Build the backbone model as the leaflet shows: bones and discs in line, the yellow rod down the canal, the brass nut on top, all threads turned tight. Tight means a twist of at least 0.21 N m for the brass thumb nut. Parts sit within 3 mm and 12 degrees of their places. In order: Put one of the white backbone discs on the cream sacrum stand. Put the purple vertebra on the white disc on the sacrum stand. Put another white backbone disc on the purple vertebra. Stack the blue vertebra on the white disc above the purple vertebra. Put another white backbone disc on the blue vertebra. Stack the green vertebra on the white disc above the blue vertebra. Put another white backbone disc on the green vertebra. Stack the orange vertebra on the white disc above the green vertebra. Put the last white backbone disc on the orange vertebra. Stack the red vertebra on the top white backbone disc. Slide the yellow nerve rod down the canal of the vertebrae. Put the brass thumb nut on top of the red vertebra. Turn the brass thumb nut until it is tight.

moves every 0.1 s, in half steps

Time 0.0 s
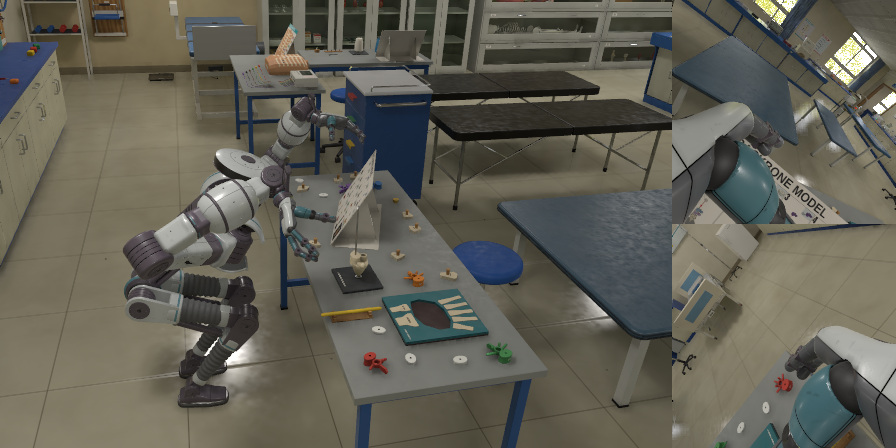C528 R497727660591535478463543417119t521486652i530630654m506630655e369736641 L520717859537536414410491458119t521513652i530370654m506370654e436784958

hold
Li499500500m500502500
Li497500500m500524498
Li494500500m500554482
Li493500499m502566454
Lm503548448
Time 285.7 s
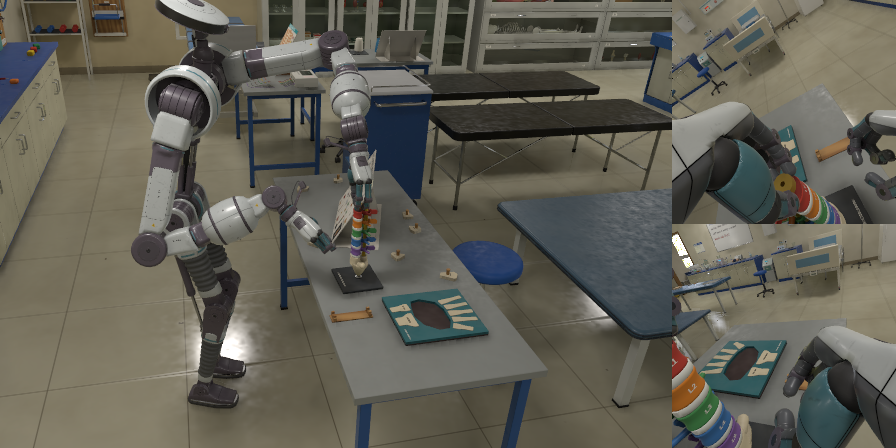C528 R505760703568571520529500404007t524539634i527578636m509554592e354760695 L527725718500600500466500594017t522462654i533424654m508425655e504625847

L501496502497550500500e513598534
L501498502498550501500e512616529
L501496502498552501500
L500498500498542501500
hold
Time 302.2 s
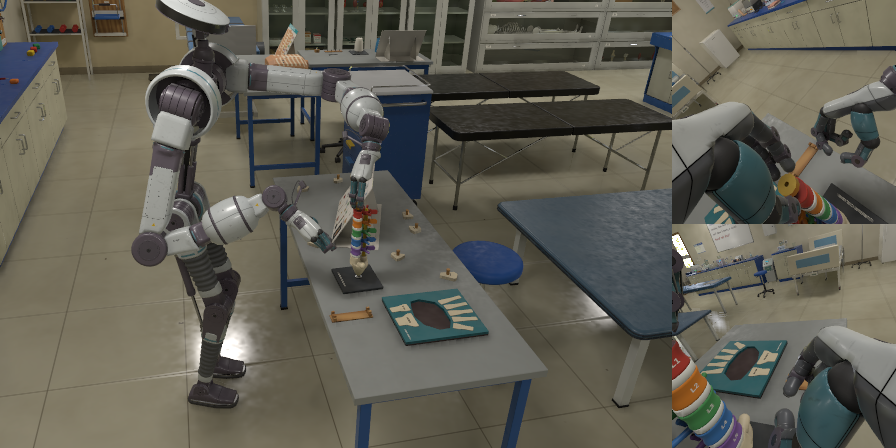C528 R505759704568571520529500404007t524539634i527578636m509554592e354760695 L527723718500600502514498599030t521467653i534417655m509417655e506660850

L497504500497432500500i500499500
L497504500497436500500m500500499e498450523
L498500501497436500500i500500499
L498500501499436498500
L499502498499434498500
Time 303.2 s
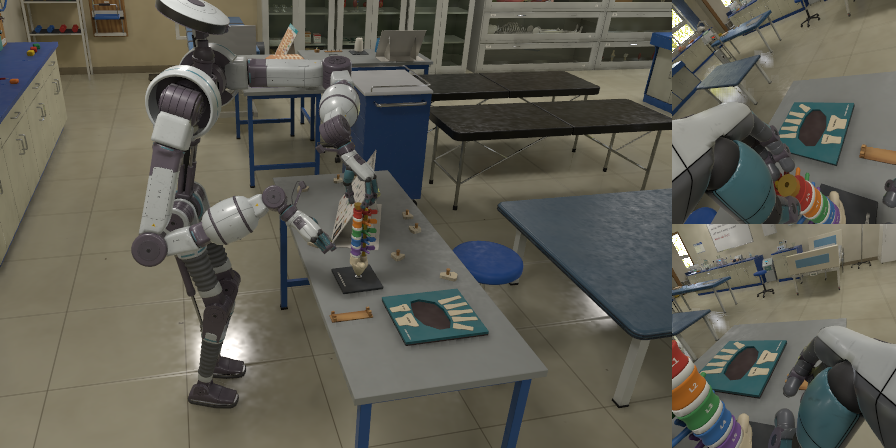C528 R505760704568571520529500404007t524539634i527578636m509554592e354760695 L527724718499600500409499542030t521467653i534417654m509417654e507647846

L499502496503392497500
L499500496505392496500e496510386
L497502497506406498500
L499500498504428499500
L500500500504458499500
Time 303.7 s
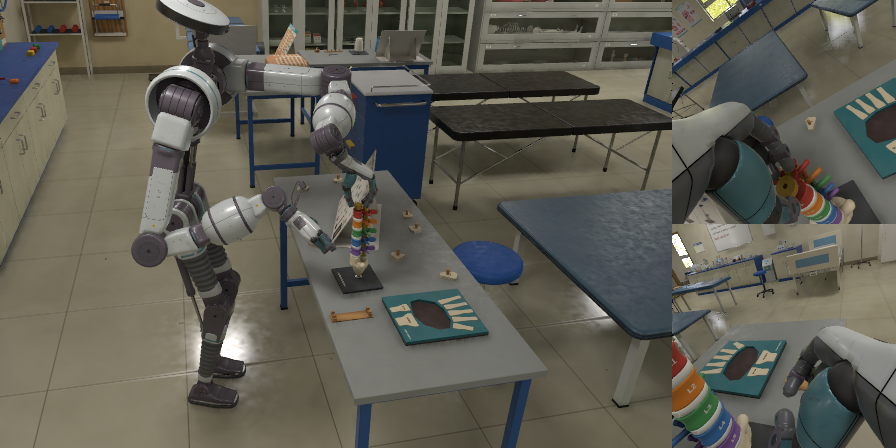C528 R505760703568571520529500404007t524539634i527578636m509554592e354761695 L527723717499600499406499467030t521467653i534417654m509417654e506652824

hold
L500502503503496497500
hold
hold
L500506497498500501500t500497500i500502500m500503500
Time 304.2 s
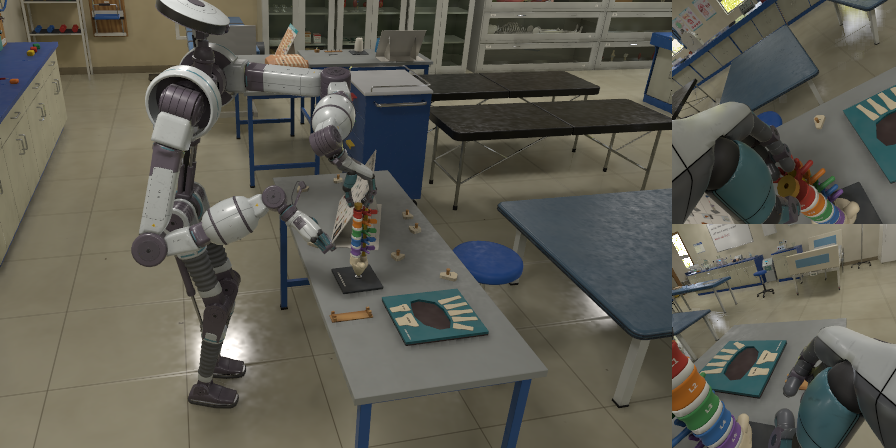C528 R505760704568571520529500404007t524539634i527578636m509554592e354760695 L527724717501600501407501463030t521467653i534417654m509417654e506652821

L500512497t500495500i500504500m500505500
L499510498
Lt500496500i500504500m500505500e499494498
L500500500t500501500i500504500m500505500
L500500500500502500500t500502500i500504500m500502500
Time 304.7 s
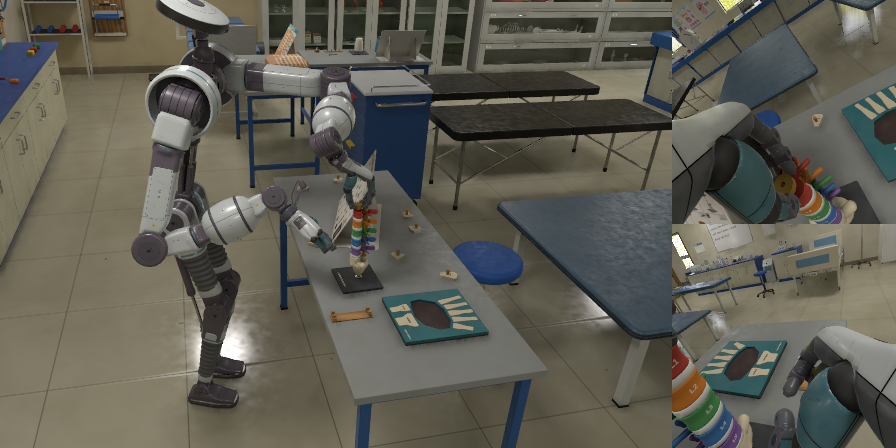C528 R505759703568571520529500404007t524539634i527578636m509554592e354760695 L527725717500600500407500463021t521464653i534423655m509423655e505652821

L500502500500512500500i500502500m500499500
L500500500500528500500t501494499i499501500m500502499
L498500501500558500500t501490498i499503499m500505498e507482557
L498500501498588501500t501492498i499502499m500504498
L500498503498604501500t500493499i499503499m500505499e507478605
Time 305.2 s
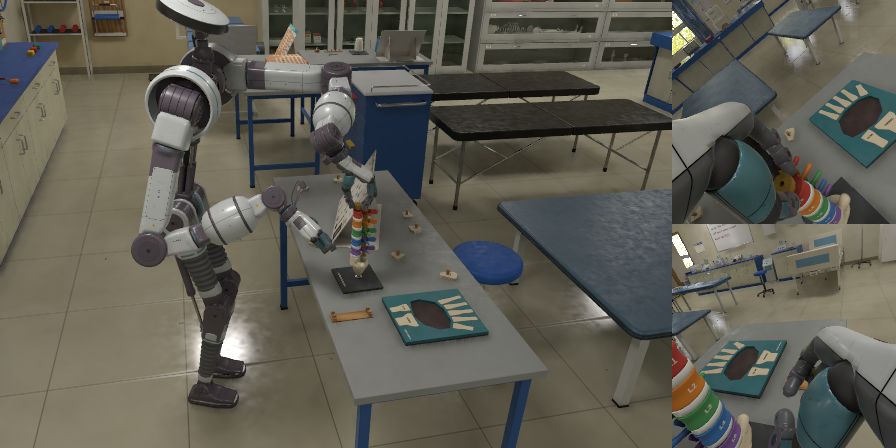C528 R505760703568571520529500404007t524539634i527578636m509554592e354760695 L527725717500600501400500499018t522462653i534424654m509423654e506650830

L500498503497608500500t500492498m500505498e501484605
L500498503496604501500t499491498i499504499
L498498501496598501500t499490497i499505498m500506497e496492581
L501498502496588501500e496474556
L501496502497578503500
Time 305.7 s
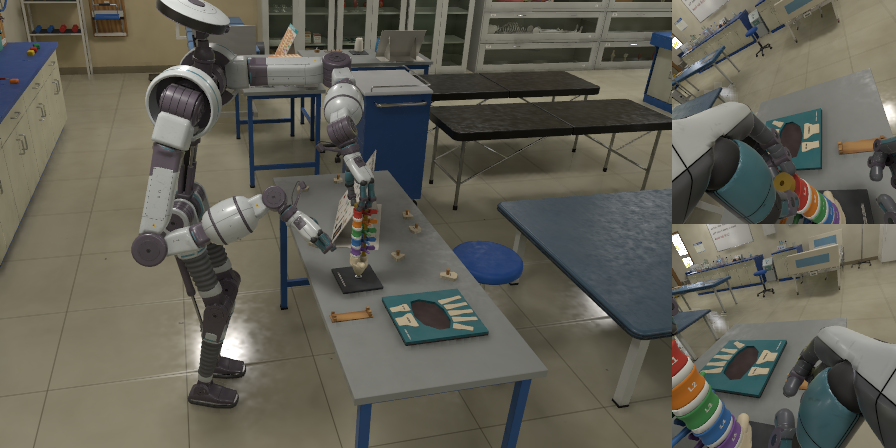C528 R505760704568571520529500404007t524539634i527578636m509554592e354760695 L527726718501600501440499580018t522461653i533423654m509423654e506645850

L500496500497570503500e496484522
L500496500497566503500
L500496500496564501500
L500496500497562503500
L502496499498562501500e502572496
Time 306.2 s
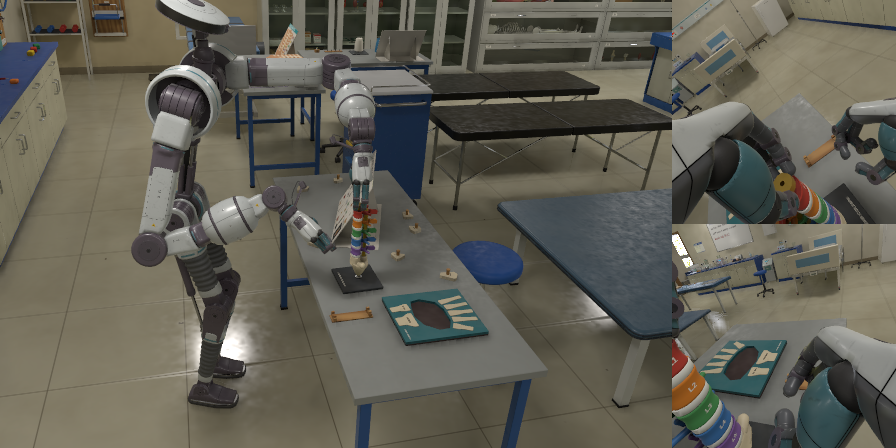C528 R505760704568571520529500404007t524539634i527578636m509554592e354760695 L527726718500600500486500599018t522461653i533424654m509423654e506647853

L502496499500568500500e498612486
L500496500500574500500e492636467
L501496502498580501500
L503496500500586500500
L502496499502592499500
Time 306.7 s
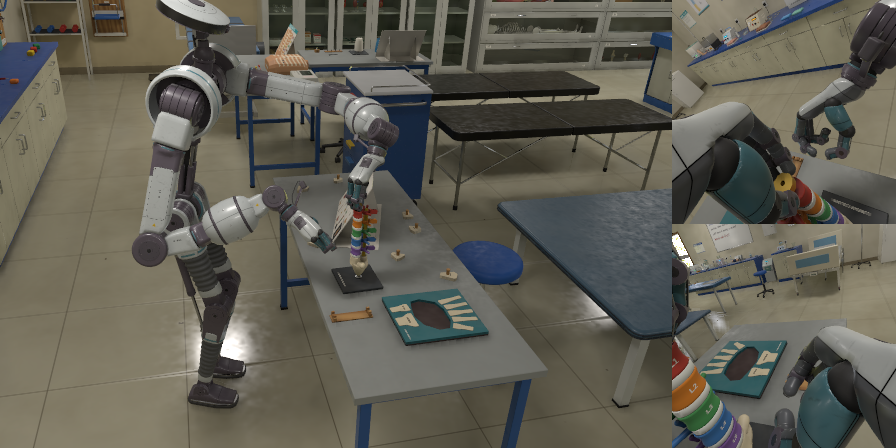C528 R506759703568571520529500404007t524539634i527578636m509554592e354760695 L527726718500600499549501587018t522461653i533423654m509423654e505671844

L500498497503584500500
L500498497503566500500t498491498i500505499
L500496500503538500500
hold
hold
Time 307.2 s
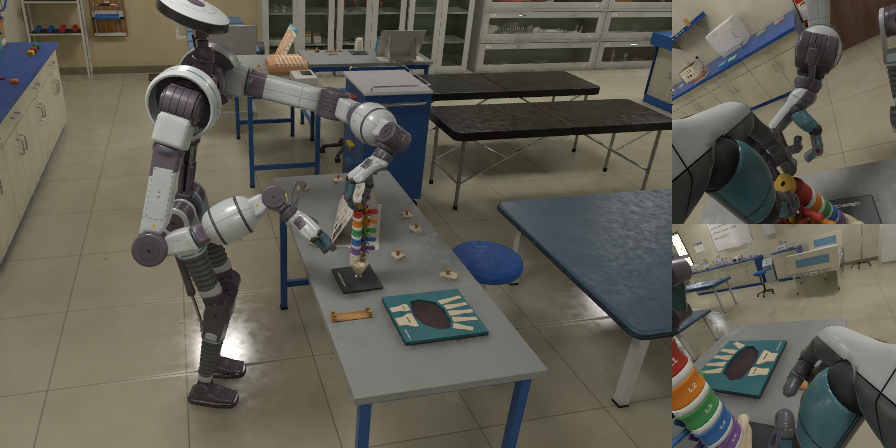C528 R505760703568571520529500404007t524539634i527578636m509554592e354760695 L527726718500600500583501555018t522462653i534424654m509423654e504672829

L500498500502500499500
hold
hold
L500494500t499495499i499502500m500503499
L501490502t500499500i500499500m500501500
L501488502500494500500t500501500m500499500
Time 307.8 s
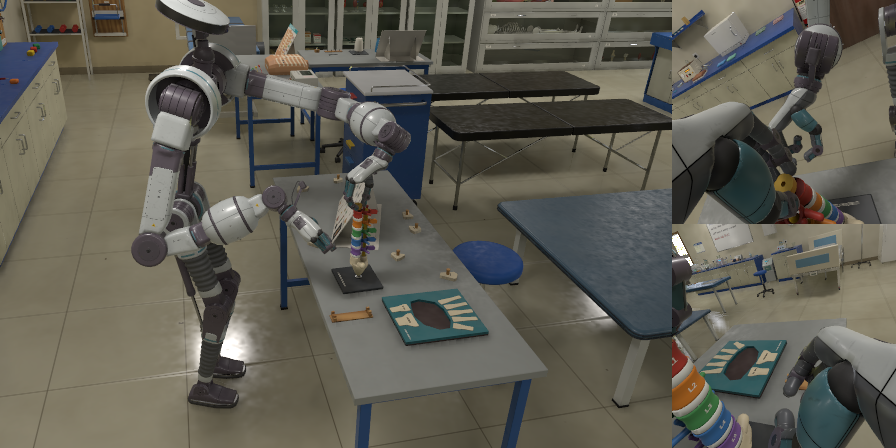C528 R505760703568571520529500404007t524539634i527578636m509554592e354760695 L527725717500600500583500555019t521462653i534423655m509423655e504672828

L500488503500480500500
L500494503501448502500t500501500i500500499m500499500e506496561
L500498503501418502500t500501500i500499500m500499500
L500500503500406500500t500504500i500496500m500496500e504476602
L497500503499410498500i500495500e501460592
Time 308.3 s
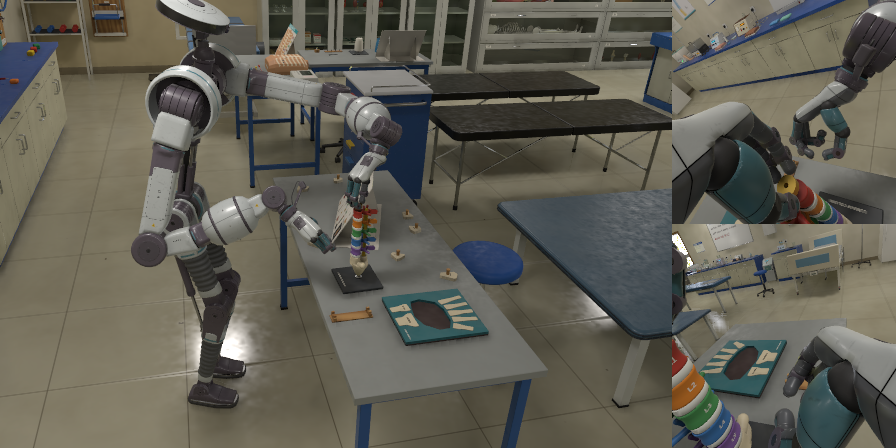C528 R505760704568571520529500404007t524539634i527578636m509554592e354760695 L527724718500600502548499588024t521464653i534421654m509420655e505670843

L497498503497416500500i500497500m500497499
L497500500497422500500i500499500
L497502500497426500500m500499500
L499500498499430498500e500480527
L497502500499430498500e498500515
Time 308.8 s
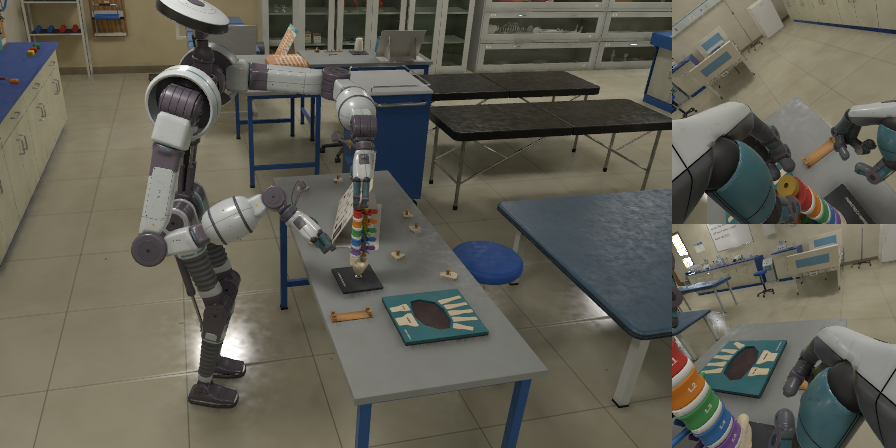C528 R505760703568571520529500404007t524539634i527578636m509554592e354760695 L527723718500600501489499599029t521467653i534418654m509417654e505659855

L497504500499428498500i499499500
L500500500499428498500
L499500498502422499500
L499502498502414499500
L500500497503404497500e507506435
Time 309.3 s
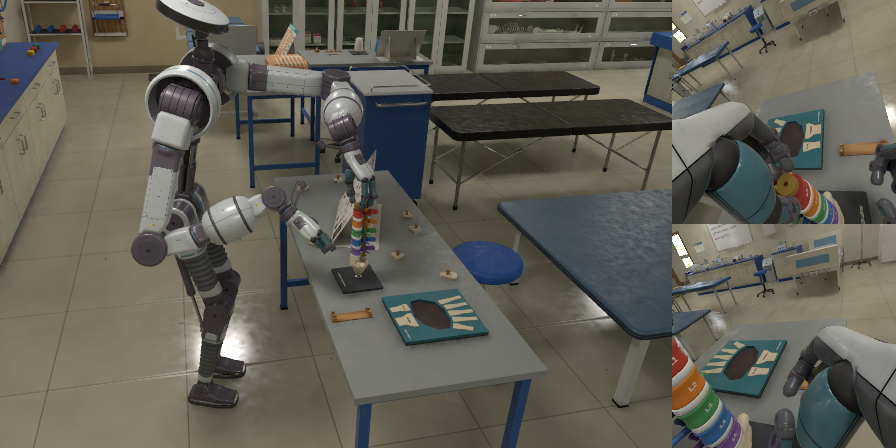C528 R505760704568571520529500404007t524539634i527578636m509554592e354760695 L526724718499600500426499567030t521467653i533417654m509417654e505662852

L502502496503396497500
L499502496503388497500e502510392
L499502496503384497500
L500500497506388498500e491498377
L499502498507408499500e493470395
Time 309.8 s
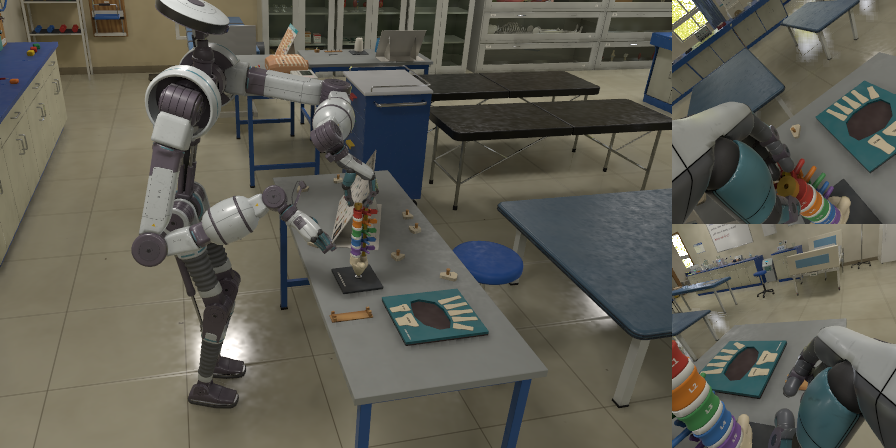C528 R505760704568571520529500404007t524539634i527578636m509554592e354760695 L527724717499600498402498480030t521467653i533417654m509417654e505665829

L500498500506432498500e494464420
L498498501504462499500
hold
L501498502
hold
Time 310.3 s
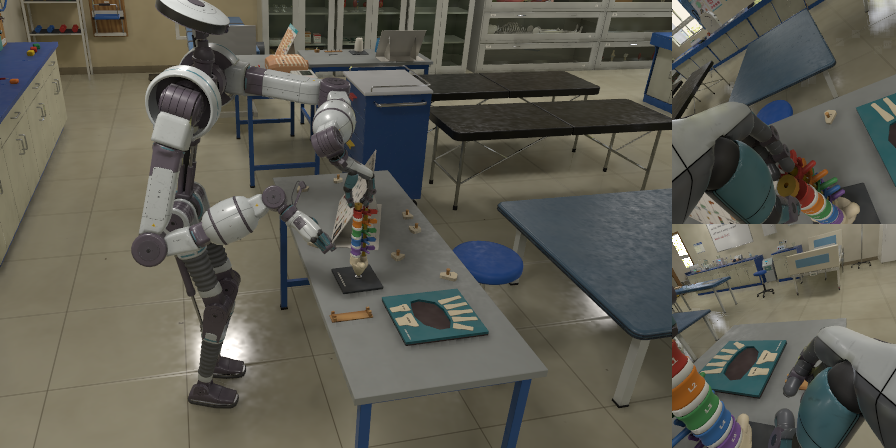C528 R505760703568571520529500404007t524539634i527578636m509554592e354760695 L527724717500600500413499451030t521467653i533417654m509417654e504661818

L500502500502500499500
L499500498
L499502498t500497500m500502500
L500506500t500495500i500503500m500505500
L500512500t500495500
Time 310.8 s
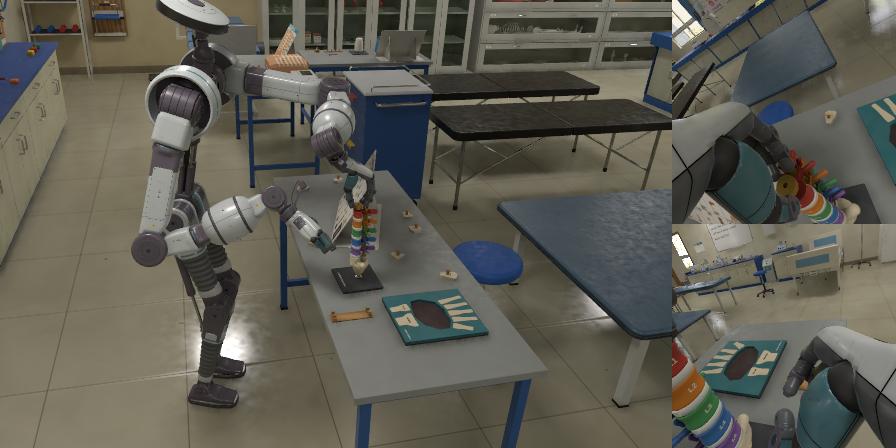C528 R505760703568571520529500404007t524539634i527578636m509554592e354760695 L527724717500600501413500451026t521465653i533418654m509419654e504662818

Lt500495500i500503500m500505500
L502504499t500501500i500504500m500505500
Lt500501500m499500500
L500502500500502500500i500504501m500499500
L499502498500512500500i500504501
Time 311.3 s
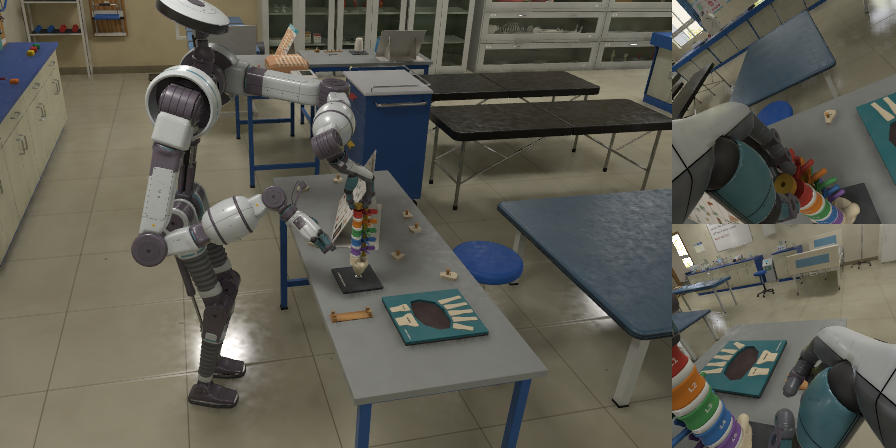C528 R505760704568571520529500404007t524539634i527578636m509554592e354760695 L527725717500600501412500452022t521464654i533423655m509422655e504662818

L500500500499530498500t500498500i500499500m500501500
L500500500499562498500t501493499i500501499m500503499e511472562
L498498501498590501500t501489497i499503498m500506498
L500498503498606501500t501487496i499505498m500507497e511468607
L501498504498608501500
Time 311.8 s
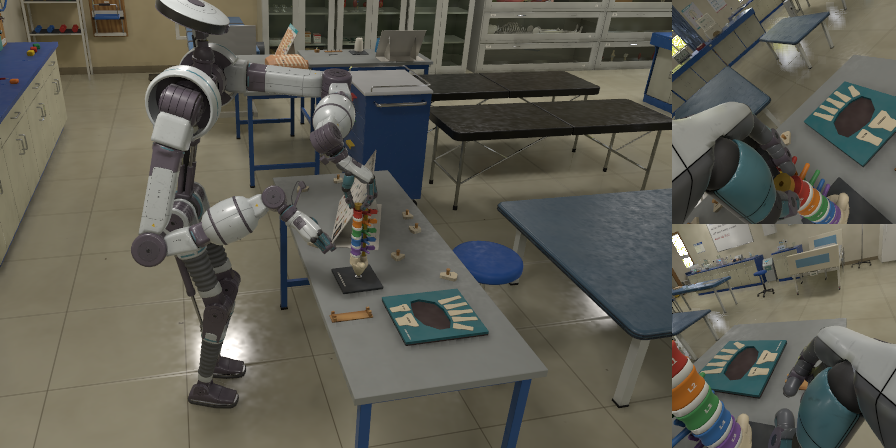C528 R505760703568571520529500404007t524539634i527578636m509554592e354760695 L527726717500600501400500505019t523462653i533424654m509422655e507657833

L500496503497610500500t499488497i500505499m499507498e500482606
L500496503496606501500
L501496504496596501500t498489497e495476576
L503496503497584503500e497470551
L501496502497578503500
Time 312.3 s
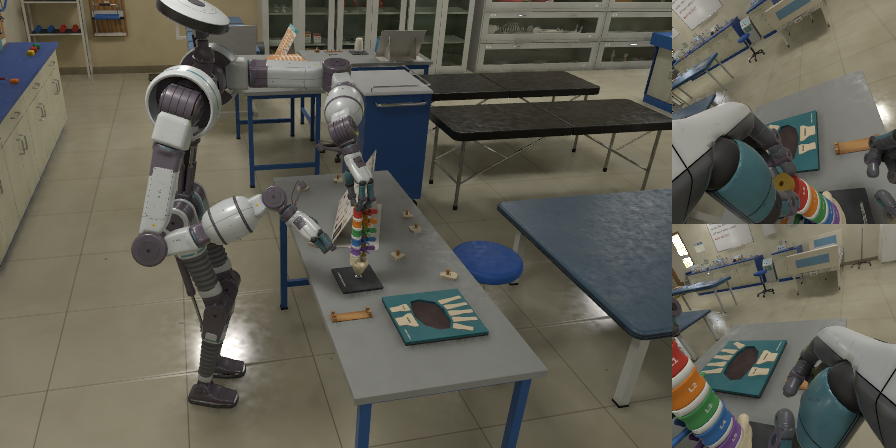C528 R505760704568571520529500404007t524539634i527578636m509554592e354760695 L526726717501600502444499583018t523461653i534424655m509422655e506651852

L504496502497570503500e498490523
L504496502497566503500
L504494502497564503500
L503496500498564501500
L503496500498564501500e497572484
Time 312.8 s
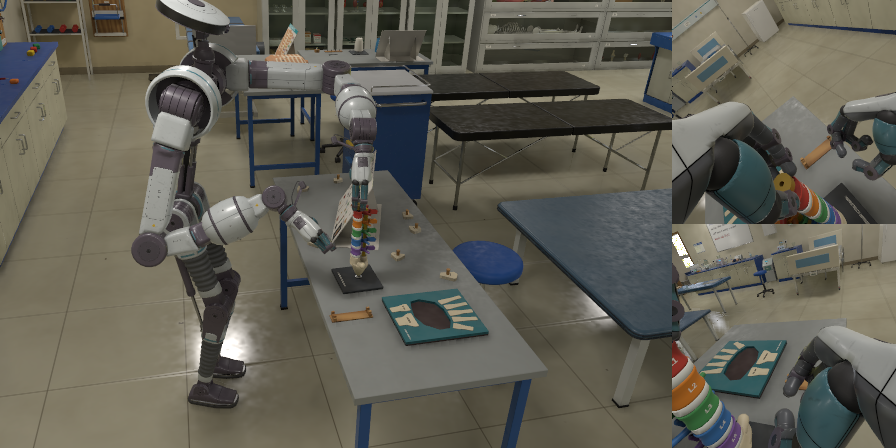C528 R505759703568571520529500404007t524539634i527578636m509554592e354760695 L526726718501600501498499600018t522461653i534424655m509422655e506654854

L503494500498566501500e492600473
L504496499500572503500e492598454
L504496499501582502500
L503496497501584502500
L503496497500576500500
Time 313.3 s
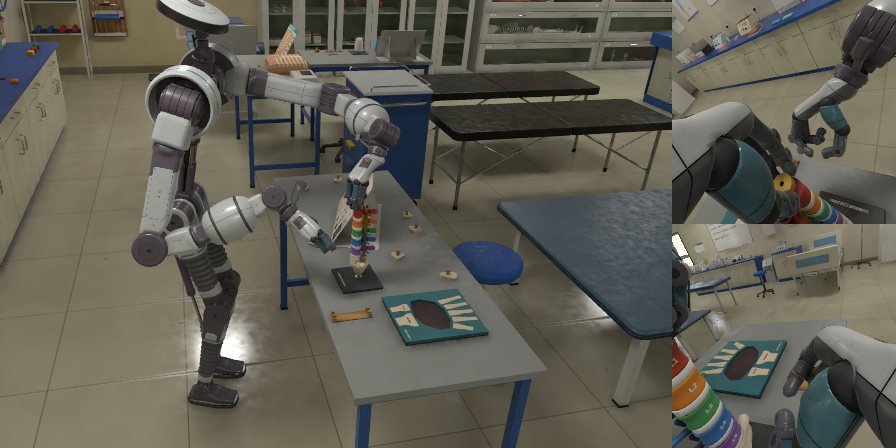C528 R505759704568571520529500404007t524539634i527578636m509554592e354760695 L527726718500600500559500580018t523461653i534424655m509422655e505672842

L503496497500560500500e501496431
L502496499503534500500
L502494499503512500500t497489497m500508496
hold
hold
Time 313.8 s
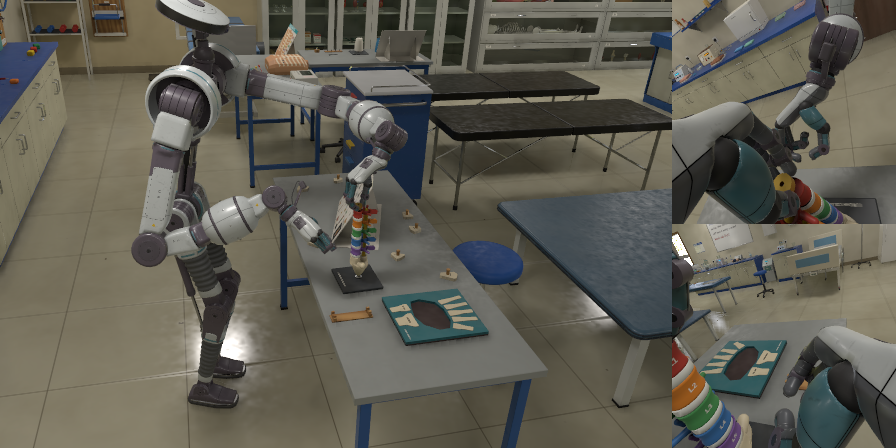C528 R505760704568571520529500404007t524539634i527578636m509554592e354760695 L527726718500600500575500566018t522462653i534424655m509422655e505672834

L503492497t498493498i499503499m500505498
L502488496t500498500i500501500m500501500
L502484496500492500500t500501500i500499500m499500500
L503484497500480500500m500499500
L501492502501448502500i500499500
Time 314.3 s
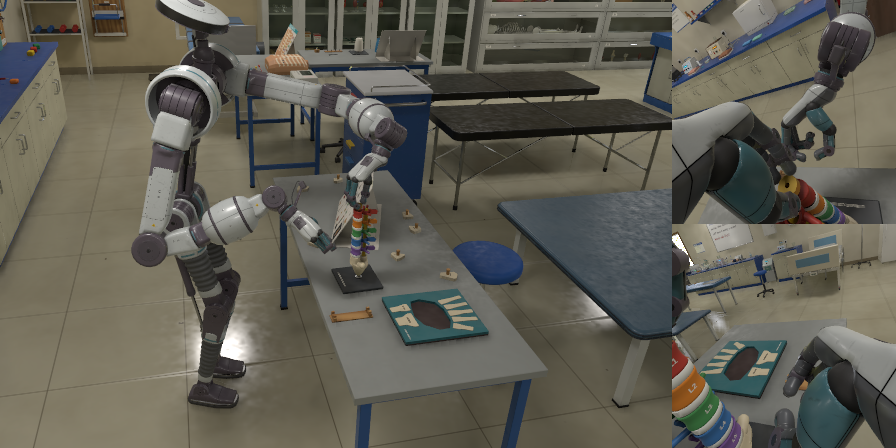C528 R505759703568571520529500404007t524539634i527578636m509554592e354760695 L527724717500600500571499571021t523464654i534422655m509422655e505671835

L498498501501418502500t500501500i500499500m500498500e504476584
L498500504500408500500t500504500i500496500m500496500e505456591
L498496501497416500500t500505500i500495500m500496500
L497500500497424500500t500503500
L497500497497428500500e500446540
